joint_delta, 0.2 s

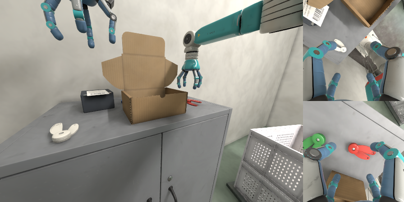R joints 94 49 -88 42 -74 91 21, 615 -374 991, -2 0 -100, -99 16 2, 89, tips 0 -52 123, 51 0 123, 0 51 123, -51 0 123. L joints 110 32 -68 74 -69 103 -15, 456 33 1134, -3 -3 -100, 9 -100 3, 89, tips 0 51 123, 51 0 123, 0 -51 123, -51 0 123. Torso joints 413. Base. Head -17 15. Camera 167 -28 1054, 92 -29 -27, -30 -95 0

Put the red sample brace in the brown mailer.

R489503500513498487504489t500507500i495500500m500495500r505500500 L500499500499500500500501t500500500i500500500m500500500r500500500
